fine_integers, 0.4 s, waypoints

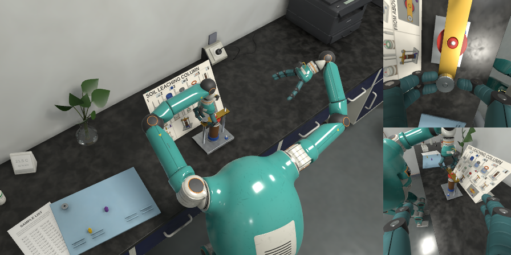R 416 -379 1145, 9 83 -55, 100 -8 4, 126, tips 0 -75 146, 12 74 147, -12 74 147. L 467 -8 1004, 0 0 -100, -94 -35 0, 31, tips 0 25 129, 12 -23 130, -12 -24 130. Base. Camera -676 599 2467, 59 -28 -76, -40 -92 2
41644,-37946,114538,-16938,-15884,-9543,12610,0,-7491,14558,1152,7363,14674,-1152,7363,14674,46719,-824,100431,-25782,17904,-32,3127,0,2490,12925,1152,-2334,13027,-1151,-2361,13012,0,0,0

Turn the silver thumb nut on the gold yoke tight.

41656,-37929,114538,-16939,-15884,-9542,12610,0,-7487,14559,1151,7360,14675,-1152,7360,14675,46799,-871,100492,-30934,5673,-137,3137,0,2481,12928,1151,-2358,13020,-1152,-2359,12994,-15,-6,2
